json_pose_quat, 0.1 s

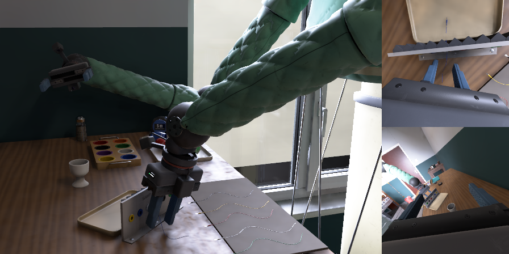R 859 -304 244, 38 92 -7, 89 -38 -23, 110. L 782 167 27, 21 -18 -96, -96 -23 -17, 36. Camera 1098 893 431, -45 -85 -26, -88 47 1
{"right": {"position": [0.859, -0.304, 0.244], "rotation": [0.444, -0.652, -0.333, -0.517], "gripper": 0.110}, "left": {"position": [0.782, 0.167, 0.027], "rotation": [0.002, 0.770, -0.622, 0.141], "gripper": 0.036}}

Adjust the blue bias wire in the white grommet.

{"right": {"position": [0.859, -0.303, 0.244]}, "left": {"position": [0.782, 0.169, 0.028], "rotation": [0.004, 0.764, -0.630, 0.141]}}
